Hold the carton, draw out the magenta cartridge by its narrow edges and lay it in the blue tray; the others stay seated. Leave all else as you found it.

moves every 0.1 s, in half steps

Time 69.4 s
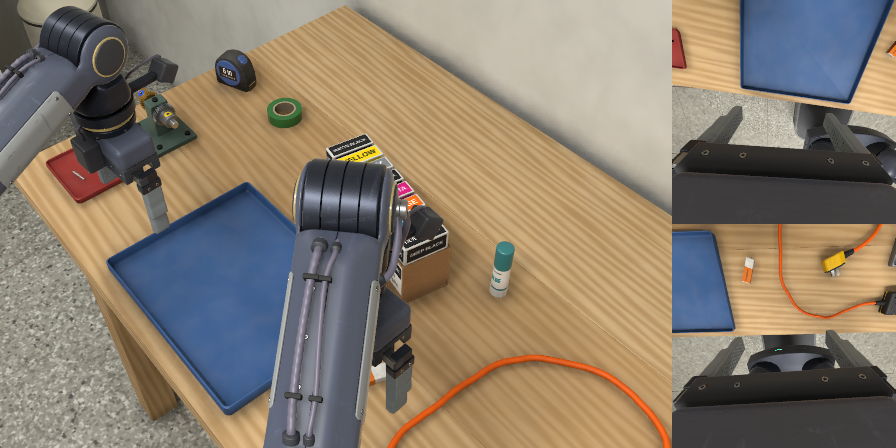C547 R495673361500600500567500426110e483646291 L428679427500600500567500426110e384643367

R500498498 L500498498
R500494498 L500494498
R499484496e500486500 L500484498e500486502
R499472496e502470498 L499470496e500470500
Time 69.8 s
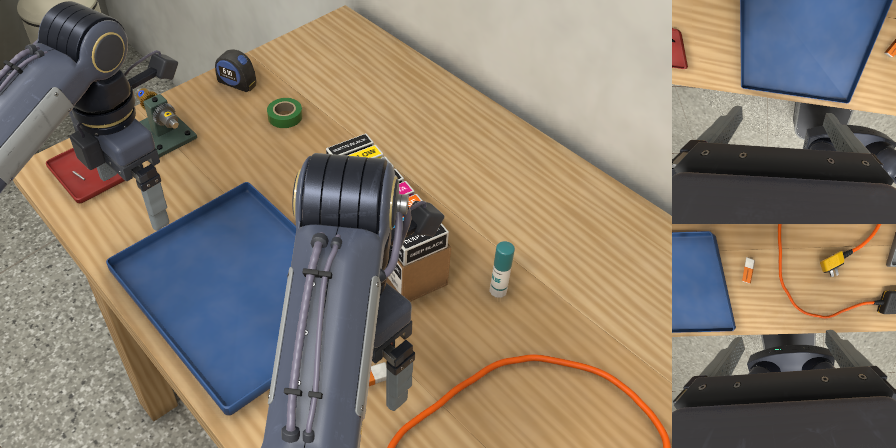C547 R495671361500600500567500426110e483646291 L428676428500600500567500426110e384642367

R499458496e500458500 L499456496e500458500
R500448498e499458506 L499448496e504458501
R500444498e498458509 L502444498e505456503
R500450498e501458504 L502450498e502456502
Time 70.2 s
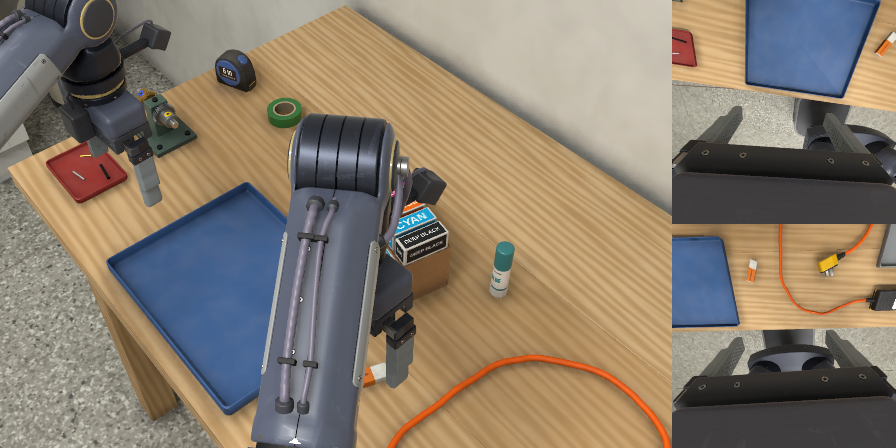C547 R495660361500600500567500426110e483637292 L428666427500600500567500426110e385633367

R500454498e500458502 L500454498e502458502
R499454496e500458502 L500454498e500456500
R499456496e500456500 L499454496e500456500
R499458496e502456498 L499456496e500456500
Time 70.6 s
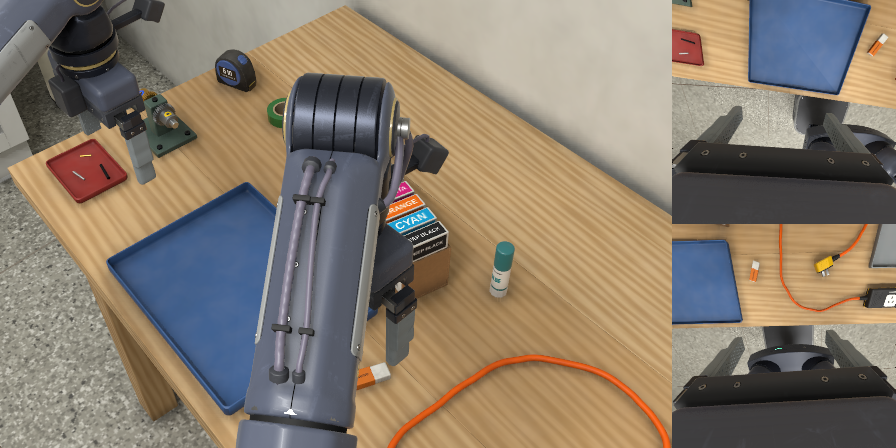C547 R495651361500600500567500426110e483628292 L428657427500600500567500426110e385624367

R500458498e500456500 L499456496e500456500
R500454498e500458502 L502454498e500456502
R500454498e500458502 L502454498e502458502
R501456496e502456500 L500458498e500456500
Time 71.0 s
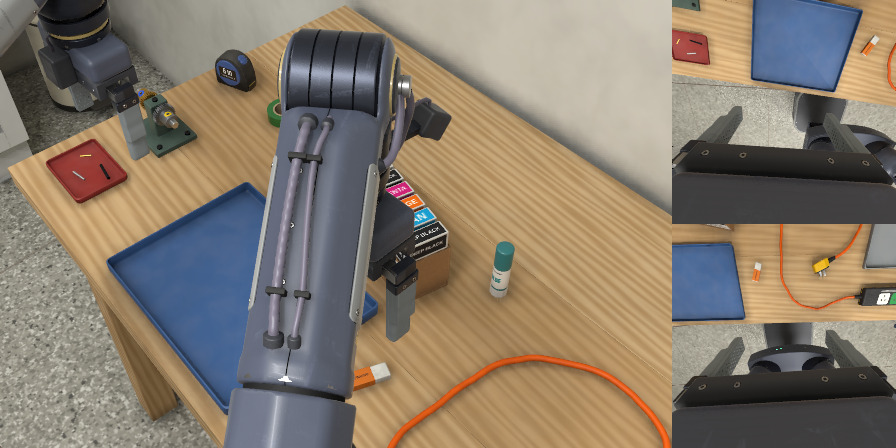C547 R495642362500600500567500426110e483618292 L428648428500600500567500426110e385615367

R501466496e503454493 L499466496e498456498
R499480496e503466493 L499478496e498468498
hold
hold
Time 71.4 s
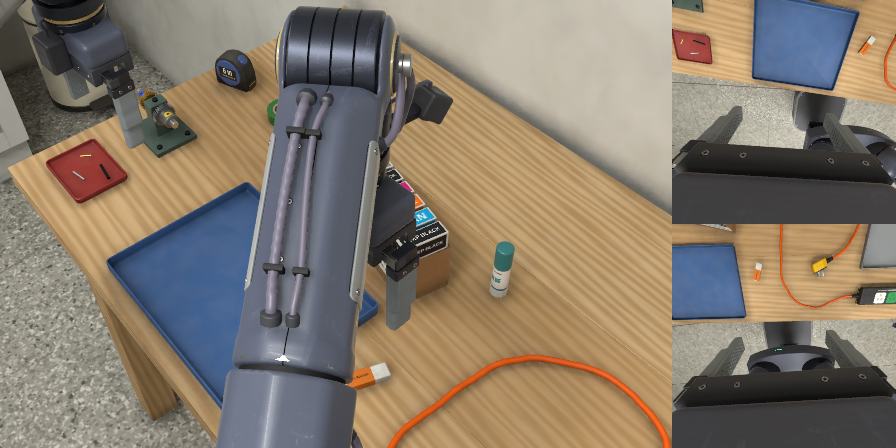C547 R495639361500600500567500426110e483611291 L428644427500600500567500426110e384608367

hold
hold
R506508509506494499500 L510504500500494500500
R511520522510488498500 L525514503500488498500
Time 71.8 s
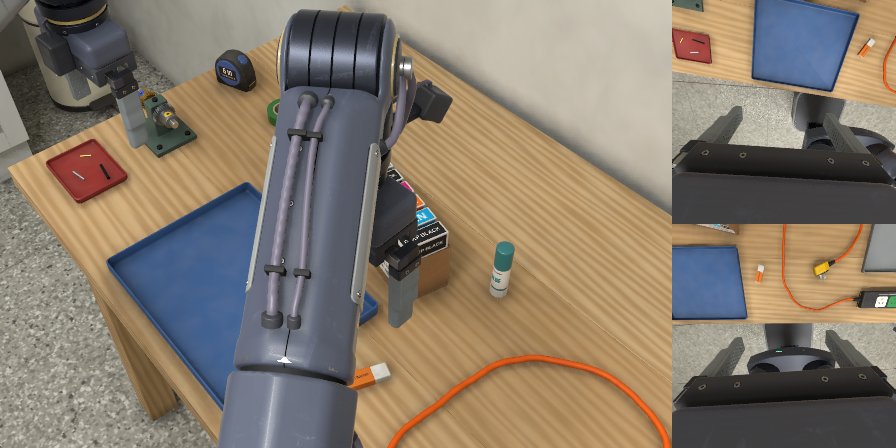C547 R496640363500600502569501428110e483612291 L429645428500600500569500428110e385608367

R518534535516482497500 L541524510499482496500
R522544546520476496500 L552530511501476494497
R525548552522474497500 L560534514501472494500
R524548554524472497500 L562536513499470494496
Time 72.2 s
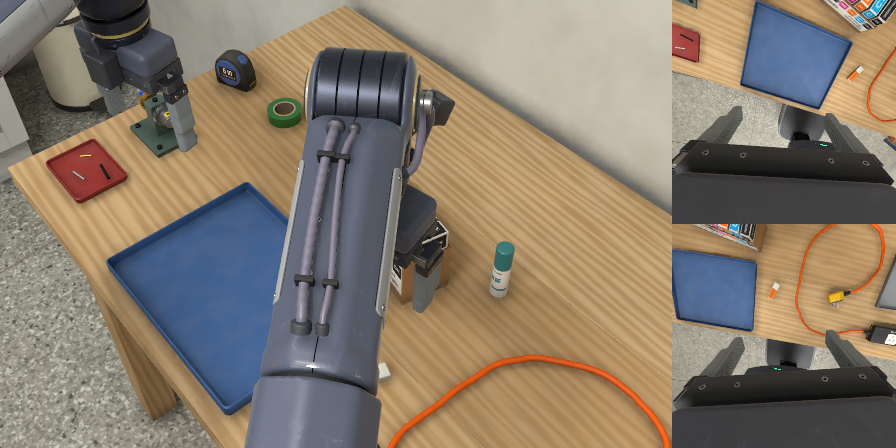C547 R501649373501599515580508441110e487612290 L441652431504600500580497441110e390610371

R524548554525470495500 L563538515499468494500
R524548554525472495500 L563538515501468494500
R522546553523472495500 L560536514501468494500
R521544551523472495500 L560534514501470494500
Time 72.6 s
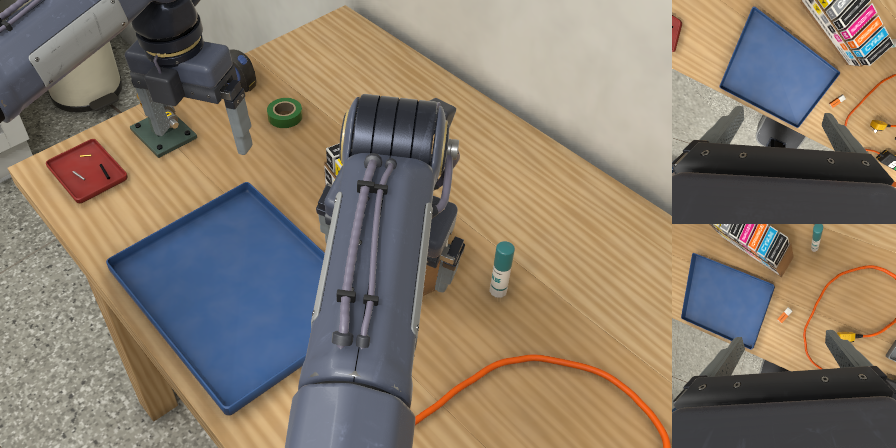C547 R505660385500595532591514461110e491614290 L454660435508600500592493461106e397613375

R521544549524472497500 L561534516500470492500
R521544551526472496500 L561536516498468492496
R521544551525472495500 L561536516499468494500
R521542549523472495500 L558534514501470494500
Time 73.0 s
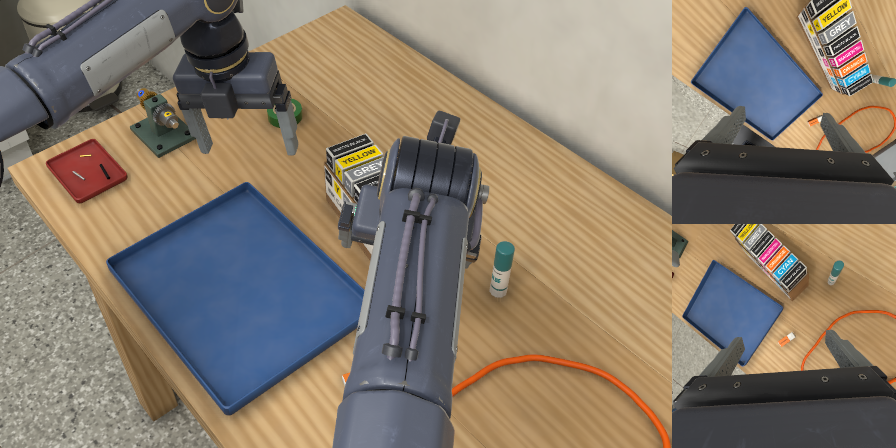C547 R510669396494588547597516483110e498618291 L467668438512599502598489483102e405616380

R519544549524470497500 L558534514501470494500
R521544551524470497500 L559536516499468494500
R521544551523472495500 L561536516499468494500
R519544551525472495500 L561536516500470492497
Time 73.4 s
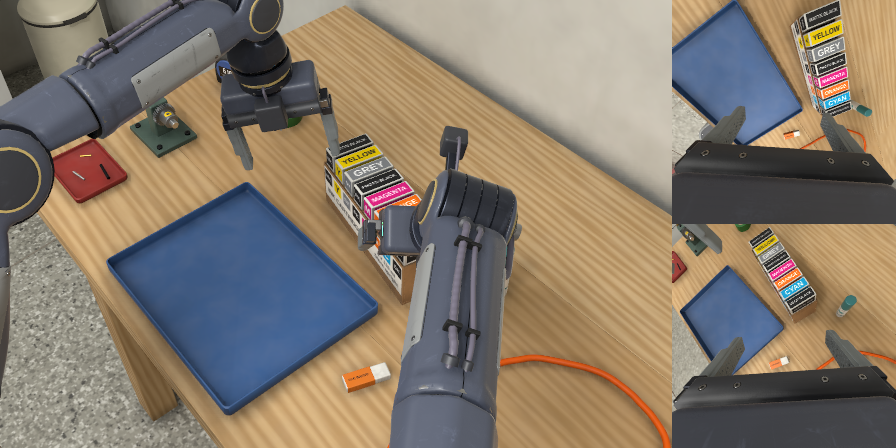C547 R514679407485580559599514506110e506626295 L479676442515599504599484506102e414621383

R519544549525472495500 L560536514500470492500
R521544549524472497500 L561536516501470494495
R519546551524472497500 L563538515501468494500
R519546549523472495500 L561536516499470494500
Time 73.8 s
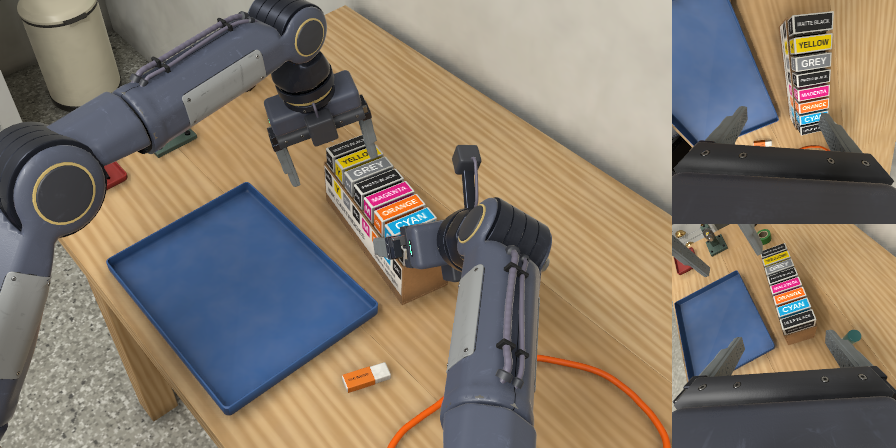C547 R518689418474569567595508529110e515640301 L492684446519598508594480528097e424628386

R517544550523474495500 L557534516499472494500
R518540545522476497500 L550530514501474494500
R513534534516482499500 L539524510501480496500
R511522522512488497500 L526514505502488498500
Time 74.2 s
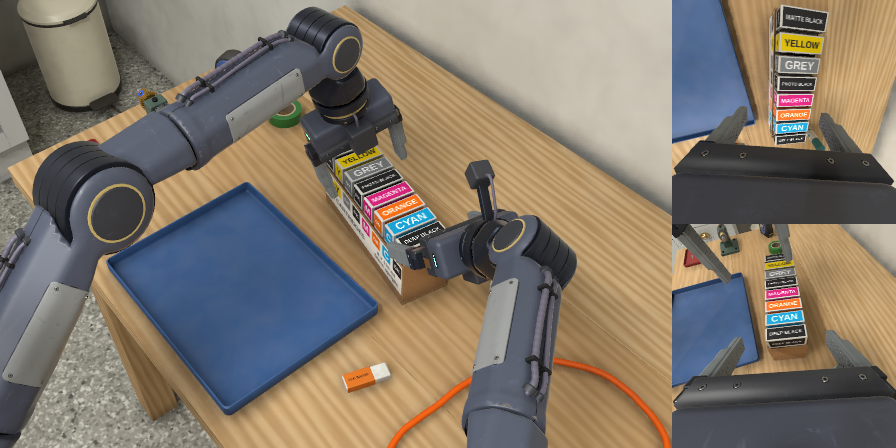C547 R522697427465561571590501544110e519657310 L502690449520597510588478543097e433637388

R502508510 L513506501500494498500
R498502502
hold
hold
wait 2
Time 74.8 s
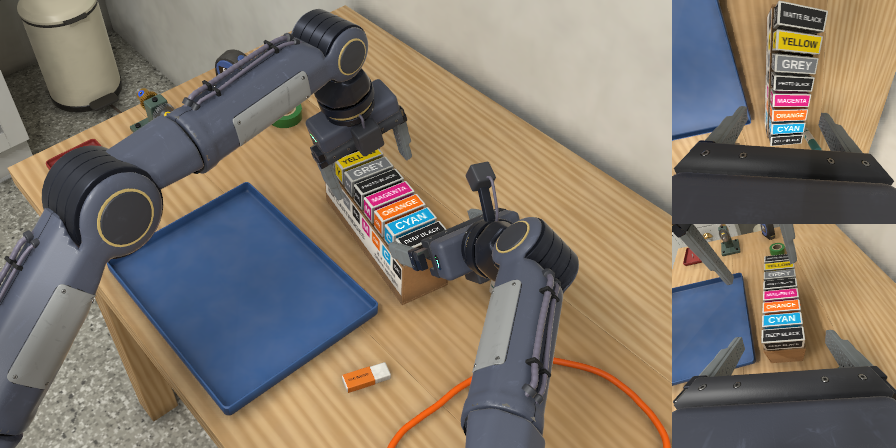C547 R522698428464560572589500545110e519660312 L503691449521597510587477544097e435639388

R497496497 L497498497
R497494495
L497496497
R499498496500498500500
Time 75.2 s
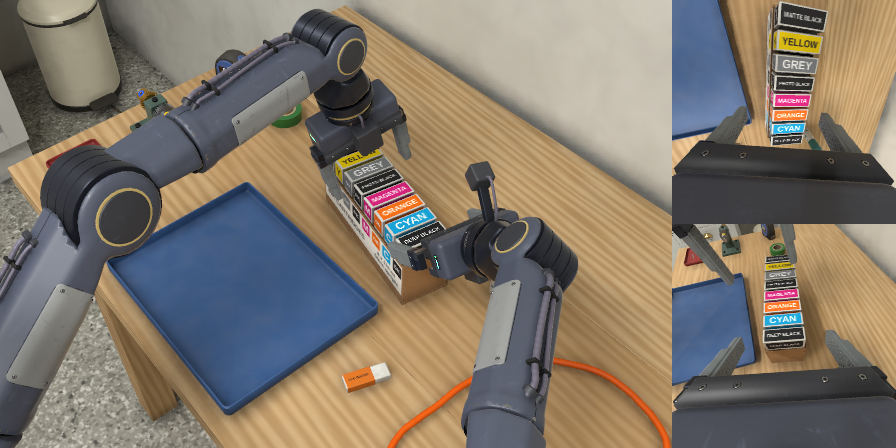C547 R522697428464560572589500545110e519659311 L503691449521597510587477544097e435638388

L497498497
hold
R496506501
R493522506
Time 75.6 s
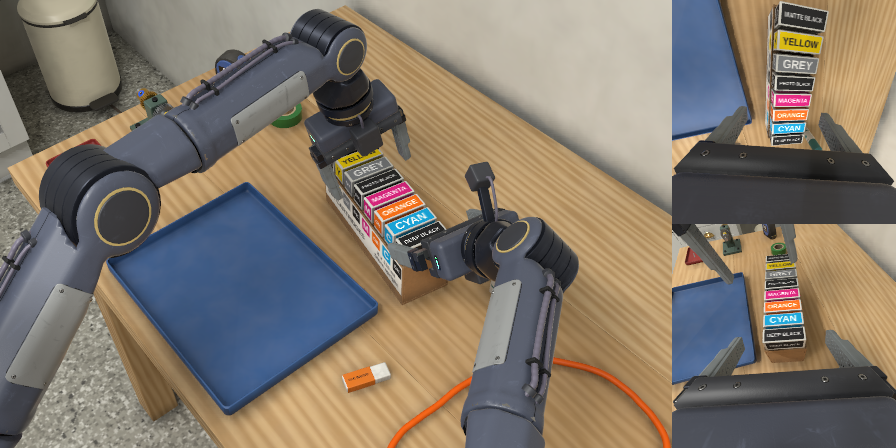C547 R522699428463560571589500546110e519660312 L503691449521597510587477544097e434638388

R490538512
R489546517
R487550517
R487548515
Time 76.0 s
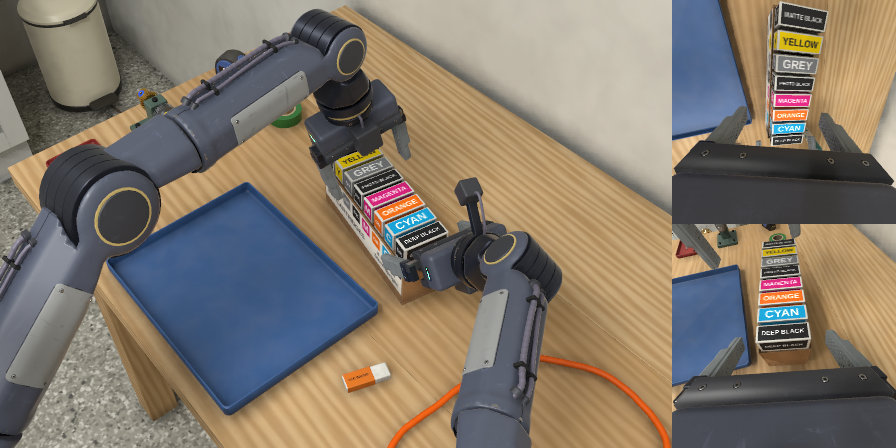C547 R520709432463560571589500546110e518665315 L503691449521597510587477544097e434638388

R489544515
R492536512
R493524508
R498508500502502500500
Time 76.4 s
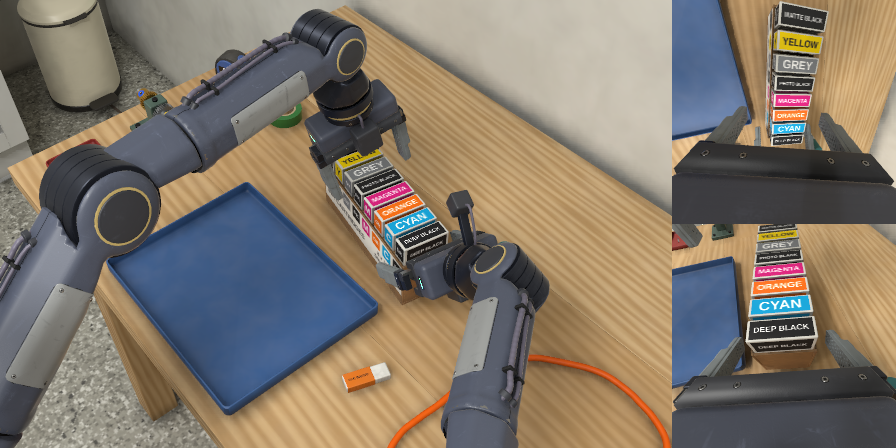C547 R518716435463560571589500546110e516671318 L503691449521597510587477544097e434638388

hold
R499498496
R498498498500500500460
R498498498500500500460
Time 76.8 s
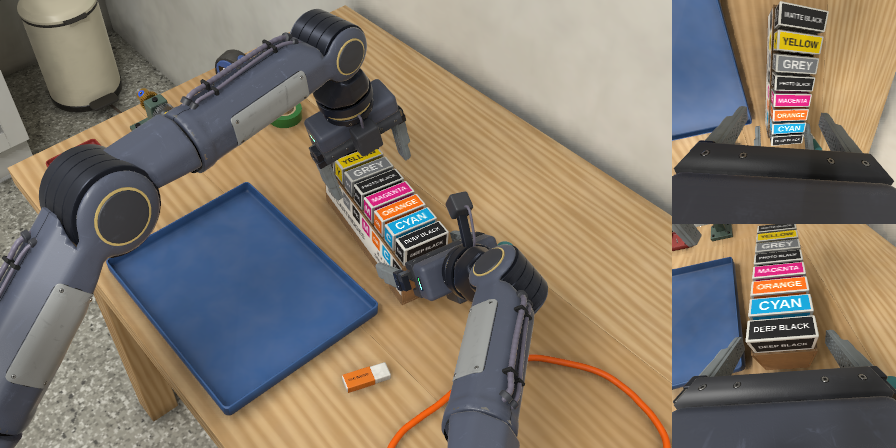C547 R518716435464559572589500545110e516671318 L503691449521597510587477544097e434638388

R499498496500500500460
hold
hold
R498498498500500500460
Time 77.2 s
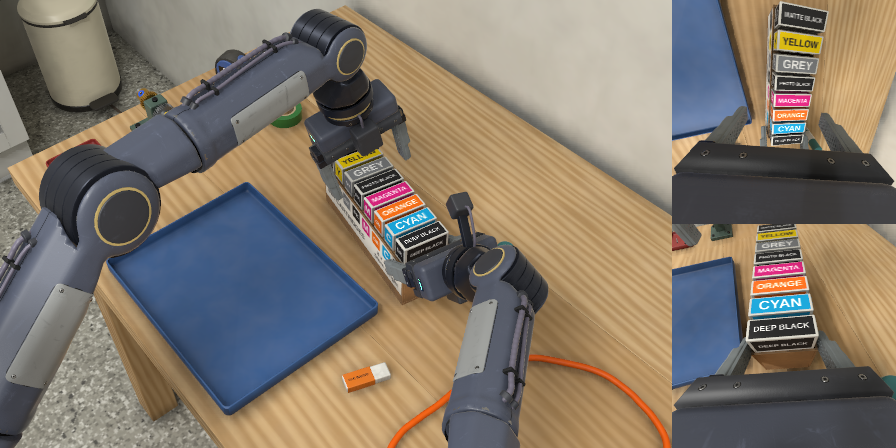C547 R518716435464560572589500545077e517671318 L503691449521597510587477544097e434638388

R498498498500500500460
R498498498500500500490
R498498498500500500490
R498498498500500500490
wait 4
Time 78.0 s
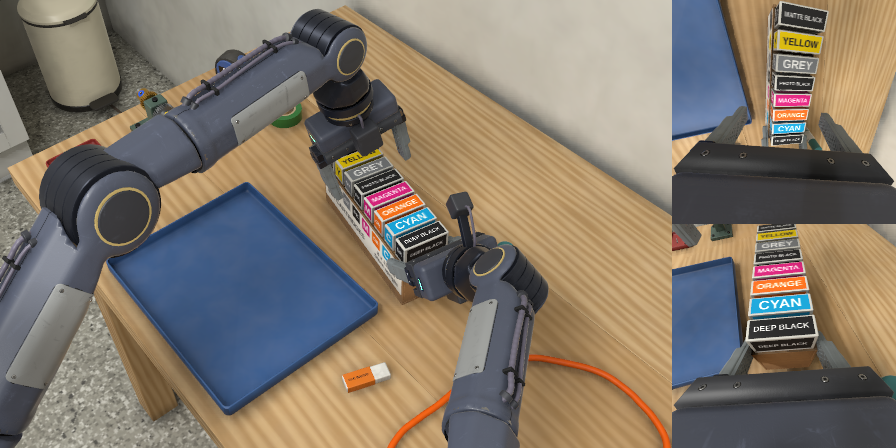C547 R518716435464560572589500545076e516671318 L503691449520597510587477544097e434638388

R497496497501500496500
R495496495503500493500
R493494495506500489500
R490492494507500484500
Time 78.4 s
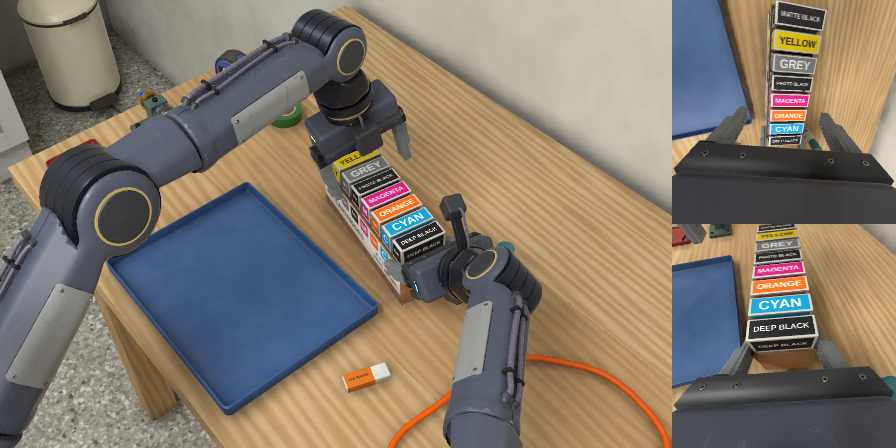C547 R517715434467559573589495545076e518668316 L503691449520597510587477544097e434638388

R488492492508500482500
R488492492508500482500
R490494494509498484500
R492494493507498486500
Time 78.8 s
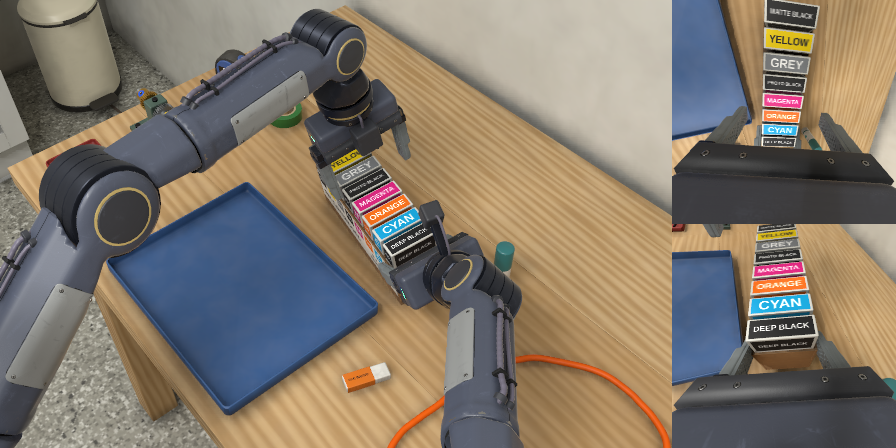C547 R515714433474559577588482544076e519663312 L503691449521597510587477544097e434638388

R493494495506498489500
R495496495504498491500
R497496497
hold
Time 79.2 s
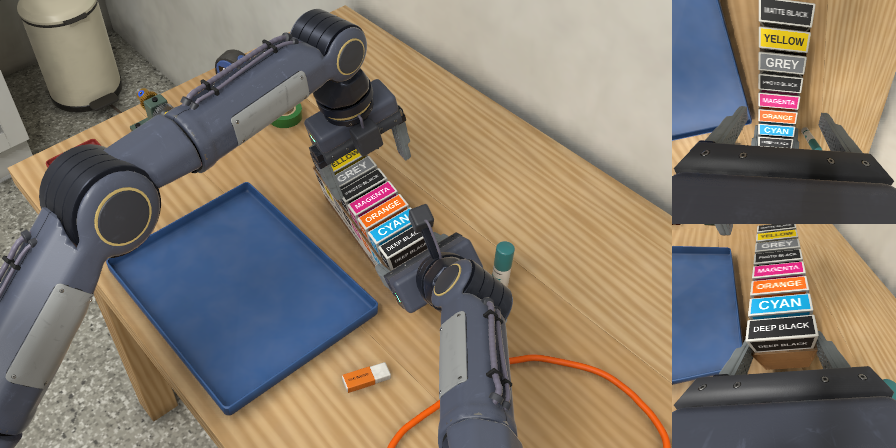C547 R515714433476558578587478544076e520661311 L503691449521597510587477544097e434638388

hold
L497516497
L498536498
L498546500
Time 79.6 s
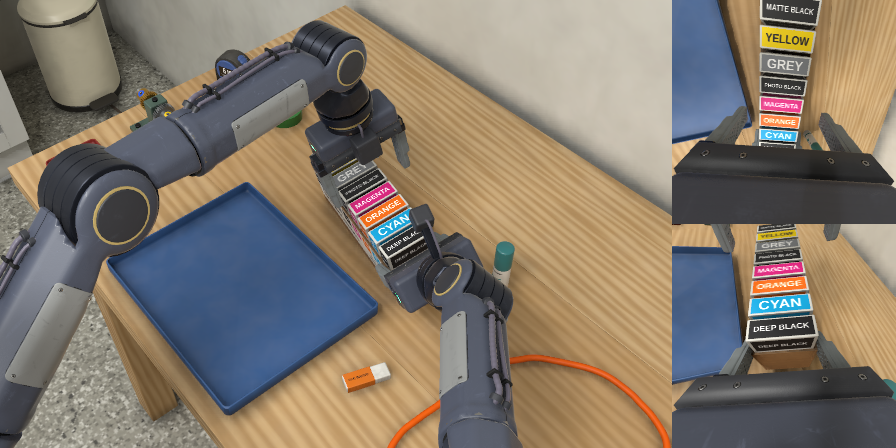C547 R515714433476558578587478544076e520661311 L503696449520597510587477544097e434638388

L500548500500502502500
L504544499
L506542501
L506536501
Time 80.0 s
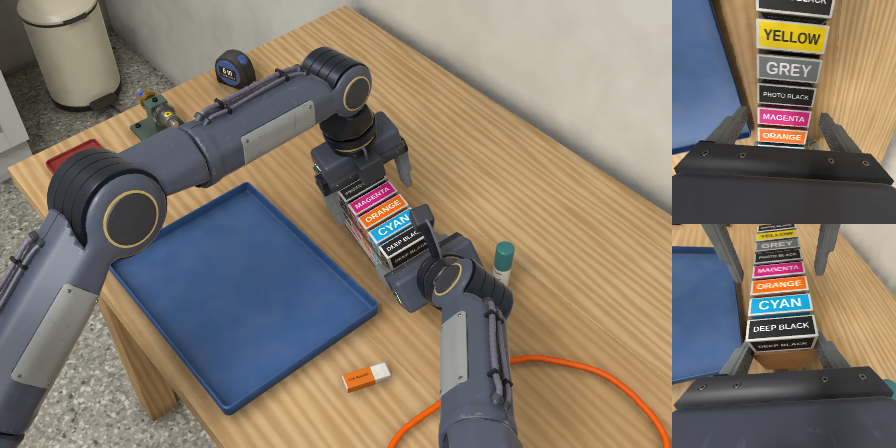C547 R515714433476558578587478544076e520661311 L504705450519598510587478543097e435641390

L504530501
L504516499
hold
hold
hold
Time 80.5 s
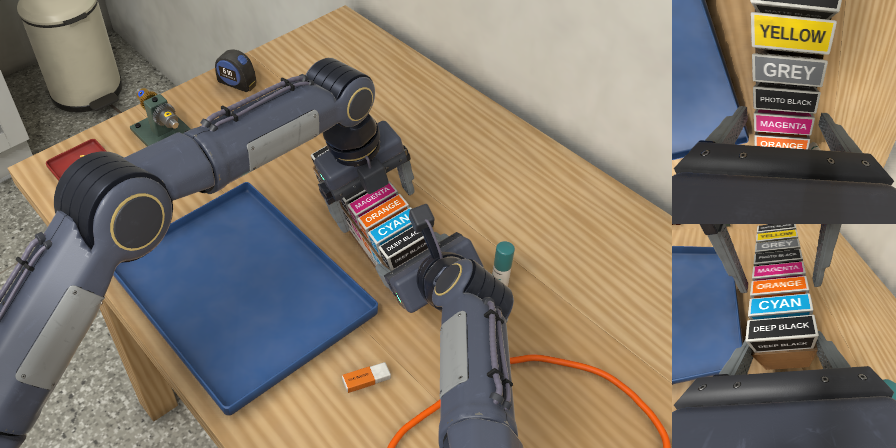C547 R515714433476558578587477544076e520661311 L505709450520598510587478543097e436642390

hold
L498498498500500500460
L498498498500500500460
L497498497500500500460
L499498496500500500460
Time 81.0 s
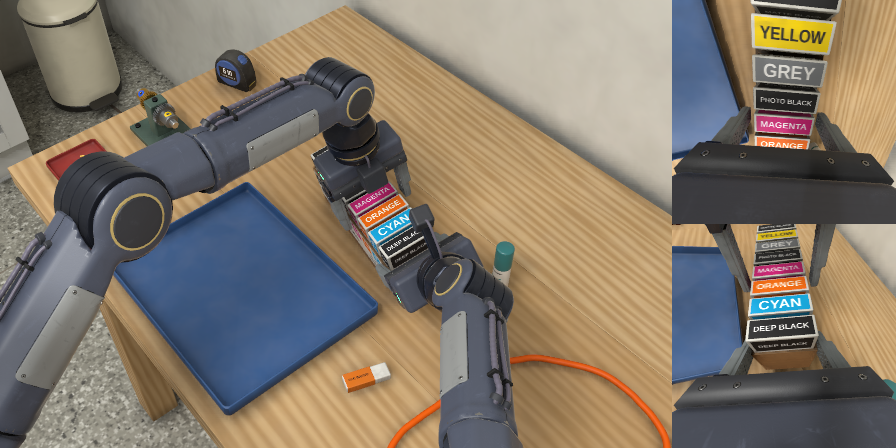C547 R515714433476558578587477544076e520661311 L504709450520598510587478543080e436642390

L499498496502500500460
L500498498502500500460
L498496498500500498490
L495484497500500498490
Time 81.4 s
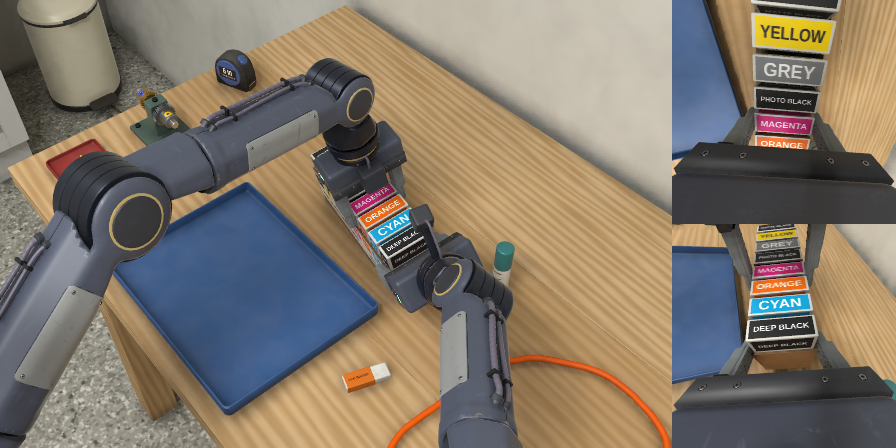C547 R515714433476558578587477544076e520661311 L504709450520598510587478543070e436642390

L493470495500500500490
L490450492
L488436490
L483424489
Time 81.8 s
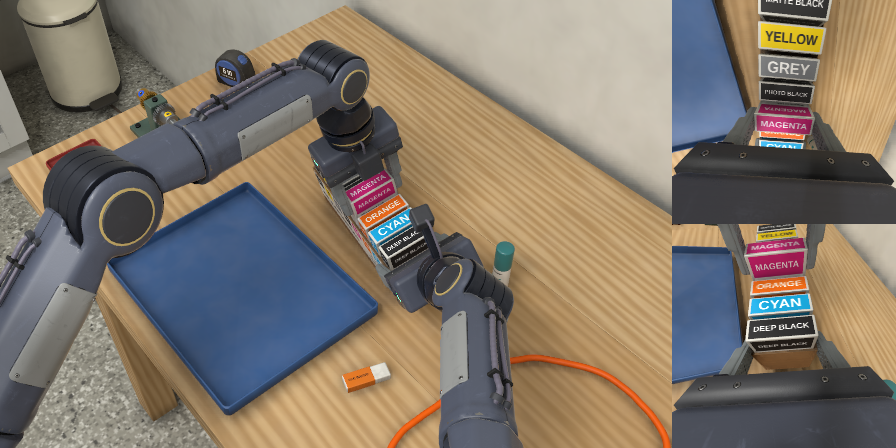C547 R515714433476558578587477544076e520661311 L503700449520598510587478544070e434639389

L483424489
L483424489
L485430489
L486438491
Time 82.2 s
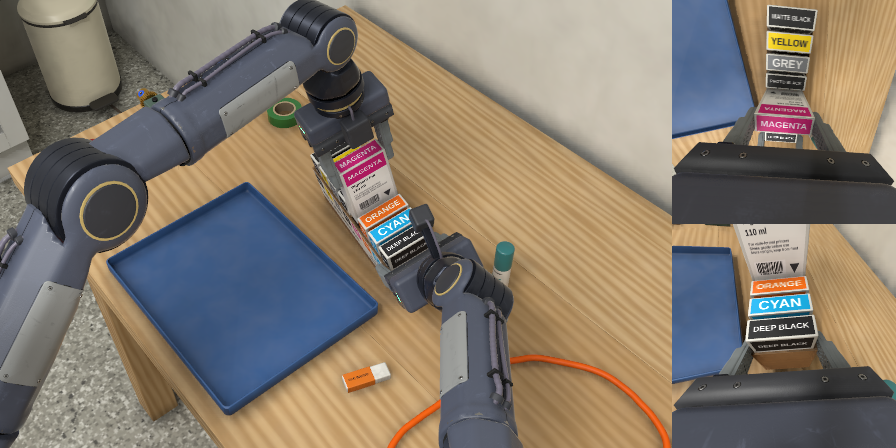C547 R515714433476558578587477544076e520661311 L500685448520598510587478543070e432634387

L490454492
L495476495
L497490497
hold
hold
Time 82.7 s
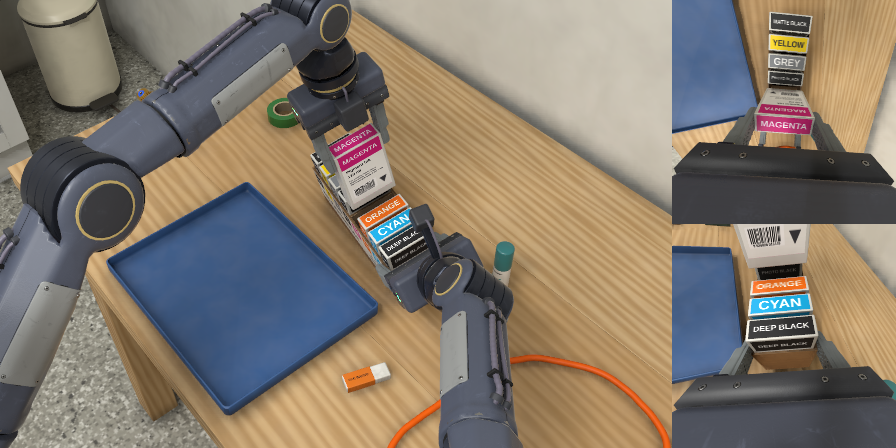C547 R515714433476558578587477544076e520661311 L498679447520598510587478543070e432634386

R502498498498500502500 L484498491495498495500
R504500499497500505500 L468498484488494490500
R504500501496500509500 L448498476479492486500
R506500501494500511500 L440502470474490483500
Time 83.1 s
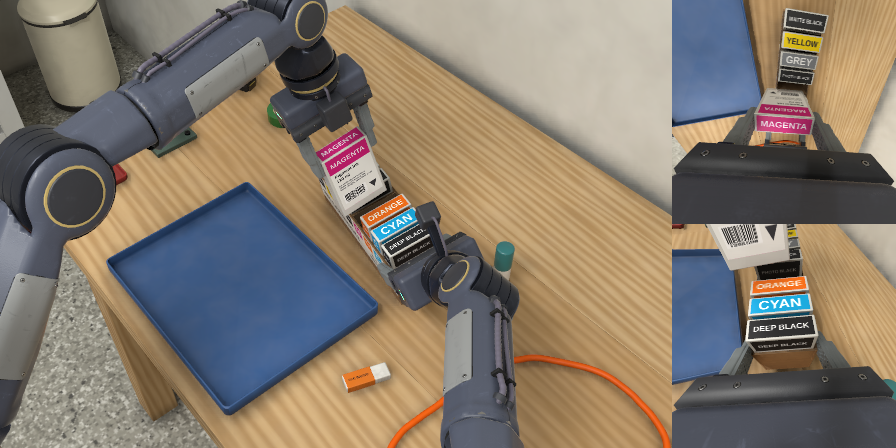C547 R516714433473559576588482544076e519663312 L493679445525597503585477548070e424628386

R509502502493500514500 L434506471470488482500
R509502502493500514500 L434510471468488482500
R509502502493500514500 L439518472468490482500
R506502501494500511500 L443524471469490480500
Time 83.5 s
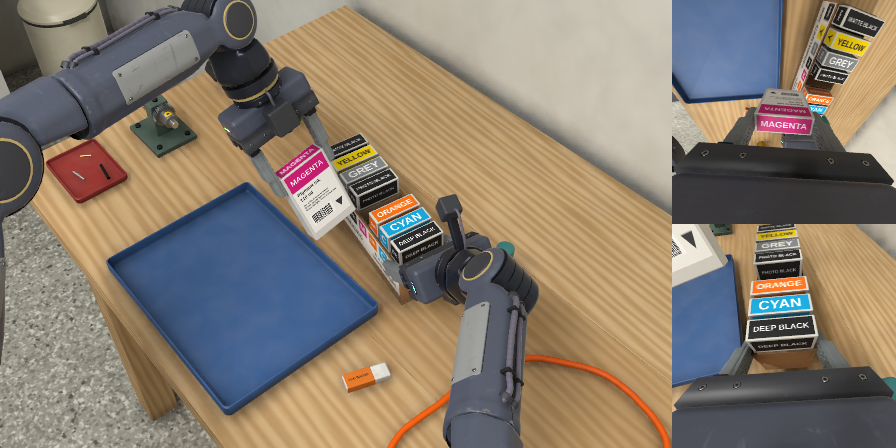C547 R518715434466560573589495545076e518668316 L480682439538591484577478560070e408623387

R504500501497500507500 L447532474469488480500
R502498500498500502500 L450536476467488480500
L454544477468488482500
R500498498500500500534 L459548478468488482500
